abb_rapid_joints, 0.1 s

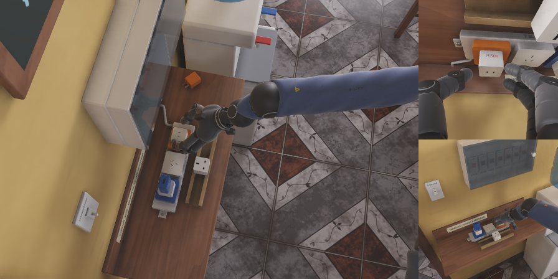R joints 110 64 -113 113 -43 -7 19, 850 -328 969, 57 32 -76, -47 88 3, 56, tips 0 -40 176, 15 38 178, -15 39 178. Torso joints 618. Base. Camera 463 4 2210, 23 -27 -93, -78 -63 -1
MoveAbsJ [109.9,64.3,-113.2,112.9,-43.3,-7.0,19.4], vmax, fine, tool0;
g_MoveTo 55.7;
Set_thumb [0.0,-39.7,176.4];
Set_index [15.2,38.3,177.8];
Set_middle [-15.2,38.6,178.3];
Set_torso [617.6];
Set_base [0.0,0.0,0.0];

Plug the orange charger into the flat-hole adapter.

MoveAbsJ [112.5,64.4,-112.4,110.4,-47.5,-2.1,28.6], vmax, fine, tool0;
g_MoveTo 55.5;
Set_index [15.2,38.6,177.8];
Set_middle [-15.2,39.5,178.2];
